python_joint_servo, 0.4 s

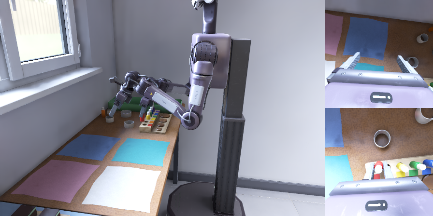R joints 9 12 -47 111 5 -98 47, 426 -14 99, 31 -2 -95, -7 -100 0, 25. L joints 5 5 -12 118 3 -93 9, 528 172 185, 50 -1 -87, 0 -100 1, 110. Torso joints 770. Base. Camera 109 1301 606, 14 -94 -33, -99 -15 1
right.servo_j([0.165, 0.206, -0.816, 1.944, 0.084, -1.708, 0.816])
right.gripper.move(0.025)
left.servo_j([0.085, 0.092, -0.204, 2.067, 0.059, -1.619, 0.164])
left.gripper.move(0.110)
torso.move(0.770)
base.move(0.000, 0.000, 0.000)

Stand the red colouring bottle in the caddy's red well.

right.servo_j([0.175, 0.208, -0.899, 1.939, 0.091, -1.698, 0.875])
right.gripper.move(0.022)
left.servo_j([0.086, 0.091, -0.204, 2.066, 0.059, -1.618, 0.164])
